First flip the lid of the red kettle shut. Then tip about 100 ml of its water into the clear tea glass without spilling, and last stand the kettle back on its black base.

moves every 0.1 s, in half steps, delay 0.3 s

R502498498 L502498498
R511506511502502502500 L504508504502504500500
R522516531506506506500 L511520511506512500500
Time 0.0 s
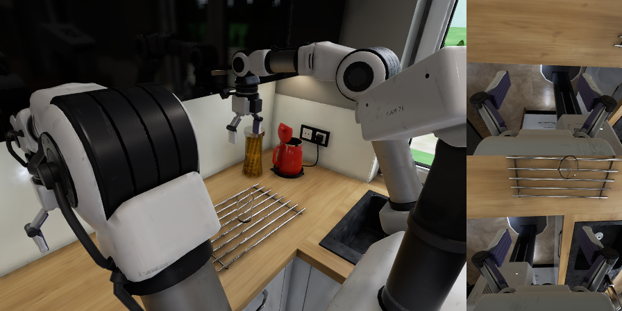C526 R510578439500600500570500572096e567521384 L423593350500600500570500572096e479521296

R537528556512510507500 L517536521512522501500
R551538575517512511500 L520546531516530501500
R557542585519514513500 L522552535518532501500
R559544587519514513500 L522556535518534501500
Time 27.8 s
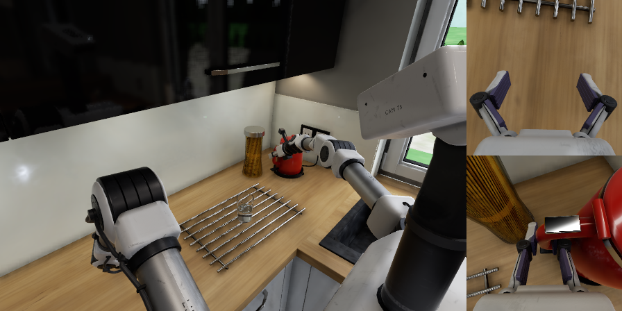C526 R554653560462562569589503546026e588595447 L450664394543577548575500434096e462561331

R509482479
R520466465
R529446446
R534438436
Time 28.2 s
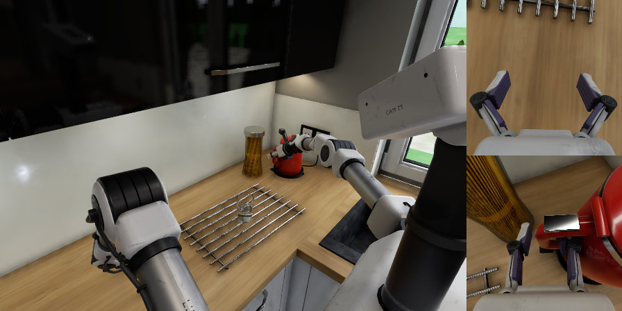C526 R555652559462562569589503546039e589592446 L450664394543577548575500434096e462561331

R528444440
R523454453
R522462461
R522460461498500500540
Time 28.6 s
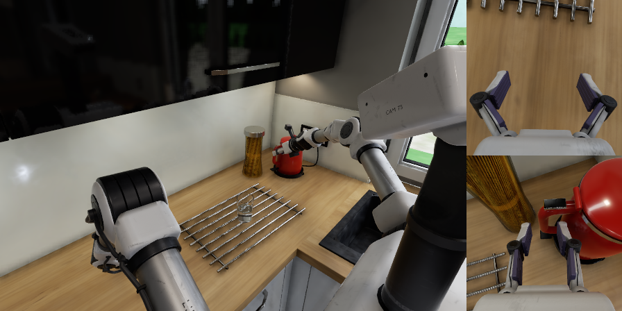C526 R560641548462561570589503546039e604573442 L450664394543577548575500433096e462561331

R521458455498500500540
R523456453500500500540
R518466461500500498540
R511482475500500498521
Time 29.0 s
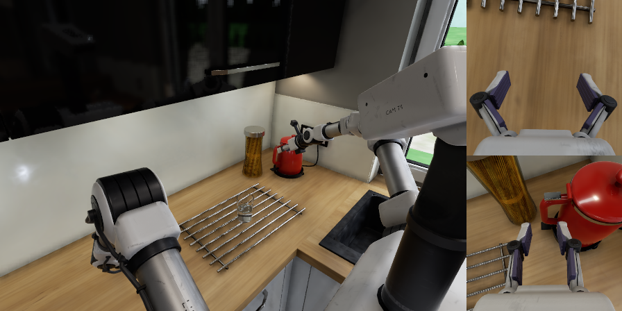C526 R564634541462561569589503546052e615566438 L450664394543577548575500433096e462561331

hold
hold
hold
hold
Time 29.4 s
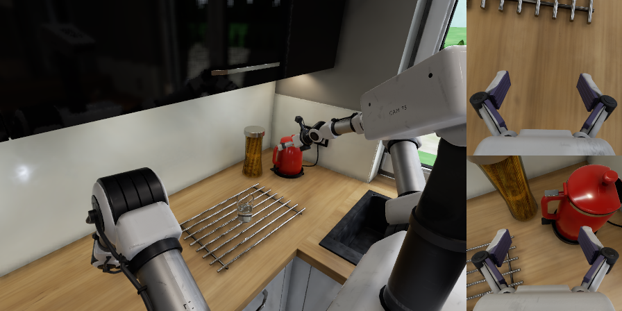C526 R566629537462561569588502547096e621564435 L450664394543577548575500434096e462561331

hold
hold
hold
hold
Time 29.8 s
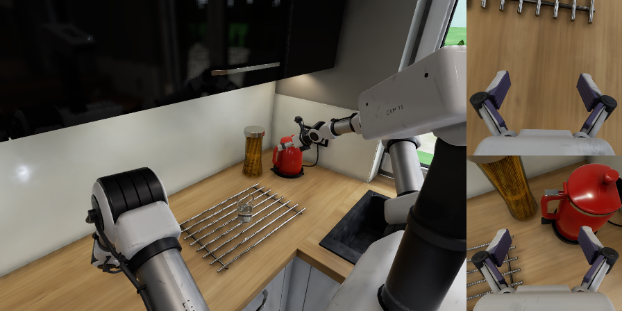C526 R566630537462562569588502547096e622564435 L450664394543577548575500434096e462561331

hold
hold
hold
hold
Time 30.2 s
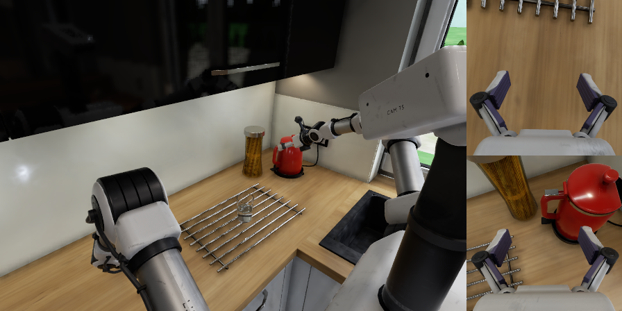C526 R566630537462562569588502547096e622564435 L450664394543577548575500434096e462561331

hold
hold
hold
hold
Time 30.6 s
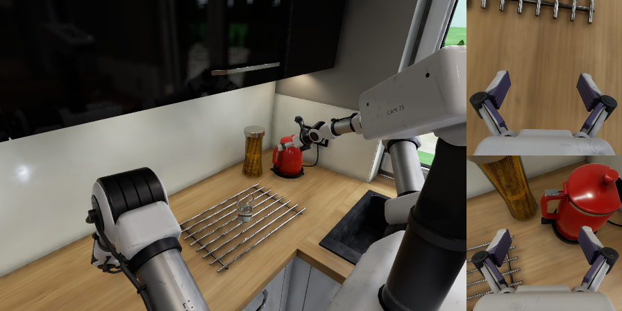C526 R566630537462562569588502547096e622564435 L450664394543577548575500434096e462561331

hold
hold
hold
hold
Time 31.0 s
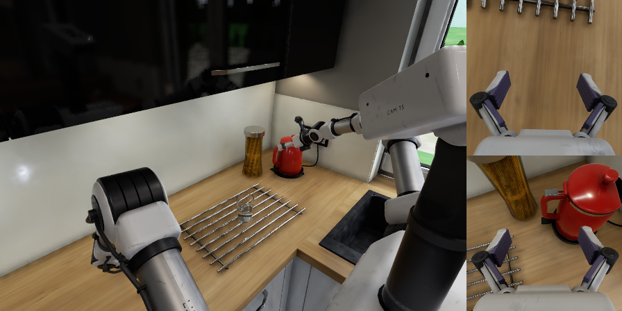C526 R566630537462562569588502547096e622564435 L450664394543577548575500434096e462561331

done
